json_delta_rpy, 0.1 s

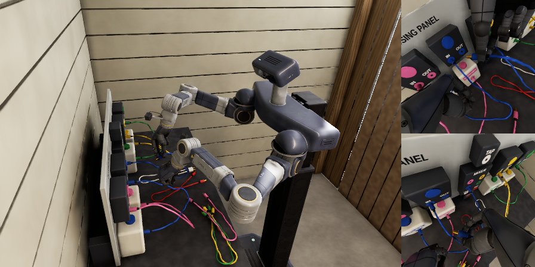R 522 -55 308, -5 50 -87, 48 -75 -46, 8, tips 14 34 124, 24 58 126, 6 57 125, -10 43 56, -22 42 51. L 495 36 228, -22 -16 -96, -95 25 17, 0, tips 15 -42 124, 24 -50 125, 6 -51 125, -10 -42 61, -21 -40 55. Base. Camera 620 962 1014, -22 -83 -51, -97 25 2

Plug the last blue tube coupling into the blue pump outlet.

{"right": {"position": {"x": 8.0, "y": 0.9, "z": -9.4}, "rotation": {"roll": 1.2, "pitch": 0.3, "yaw": -4.0}, "grip": 0.00}, "left": {"grip": 0.01}}
